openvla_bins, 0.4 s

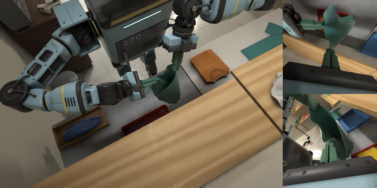R 49 -53 734, 82 -24 52, 32 95 -6, 2. L 129 -101 655, -5 81 59, 92 -20 35, 2. Base. Camera 1045, -6 -37 -93

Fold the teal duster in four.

132 131 139 101 137 94 7 120 132 125 128 128 128 6 128 128 128
